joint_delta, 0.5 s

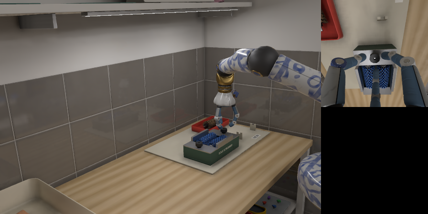R joints -27 63 -65 78 57 73 170, 615 -72 107, 2 -1 -100, -87 50 -2, 44, tips 0 -31 146, 28 10 146, -24 19 146. Torso joints 525. Base. Camera -127 1042 586, 69 -67 -28, -71 -70 -4

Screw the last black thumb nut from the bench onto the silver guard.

R416320514684472295010567t500465501i529523500m466515501 B500500500
